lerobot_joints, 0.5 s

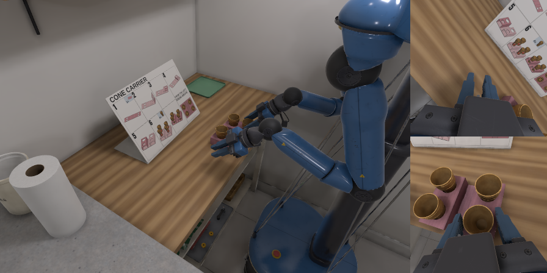R joints -45 -19 133 -18 -71 24, 386 -1 928, 67 26 -69, 36 -93 0, 63. L joints -2 -30 141 -18 -61 47, 409 261 960, 76 23 -60, 52 -78 35, 20. Torso joints 682. Base. Camera 102 868 1591, 39 -67 -64, -86 -50 0
{"right_j1.pos": -45.3, "right_j2.pos": -19.3, "right_j3.pos": 132.5, "right_j4.pos": -18.4, "right_j5.pos": -70.8, "right_j6.pos": 23.7, "right_grip.pos": 67, "left_j1.pos": -2.4, "left_j2.pos": -30.1, "left_j3.pos": 141.4, "left_j4.pos": -17.6, "left_j5.pos": -61.3, "left_j6.pos": 47.0, "left_grip.pos": 21, "t1.pos": 682.4, "forward.pos": 0.0, "left.pos": 0.0, "turn_left.pos": 0.0}

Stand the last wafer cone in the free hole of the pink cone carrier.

{"right_j1.pos": -45.9, "right_j2.pos": -18.5, "right_j3.pos": 136.9, "right_j4.pos": -18.3, "right_j5.pos": -76.0, "right_j6.pos": 22.5, "right_grip.pos": 67, "left_j1.pos": -2.3, "left_j2.pos": -30.1, "left_j3.pos": 141.3, "left_j4.pos": -17.6, "left_j5.pos": -61.2, "left_j6.pos": 47.0, "left_grip.pos": 64, "t1.pos": 682.4, "forward.pos": 0.1, "left.pos": -0.1, "turn_left.pos": 0.0}
